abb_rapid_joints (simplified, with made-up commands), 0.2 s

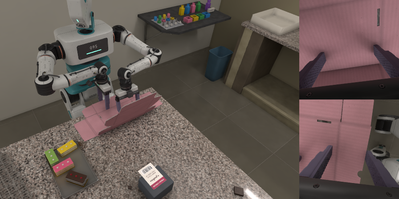R joints 91 26 -92 119 88 -89 5, 347 -65 31, 3 -1 -100, -100 4 -4, 79. L joints 80 19 -82 97 69 -92 74, 485 33 17, 22 -1 -98, 4 100 0, 116. Torso joints 330. Base. Camera 1323 -550 1044, -56 49 -67, 62 78 6
T_ROB_R: MoveAbsJ [91.0,26.5,-92.0,119.5,88.3,-89.1,5.5], v10, fine, tool0;
T_ROB_R: g_MoveTo 79.2;
T_ROB_L: MoveAbsJ [79.7,18.9,-82.4,97.1,68.7,-92.0,73.9], v10, fine, tool0;
T_ROB_L: g_MoveTo 115.6;
Set_torso [329.5];
Set_base [0.0,0.0,0.0];

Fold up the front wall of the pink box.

T_ROB_R: MoveAbsJ [92.7,26.4,-90.4,117.3,89.4,-90.2,3.8], v150, fine, tool0;
T_ROB_R: g_MoveTo 76.2;
T_ROB_L: MoveAbsJ [78.7,18.0,-83.8,95.7,68.2,-91.6,73.4], v50, fine, tool0;
T_ROB_L: g_MoveTo 116.3;
Set_torso [328.6];
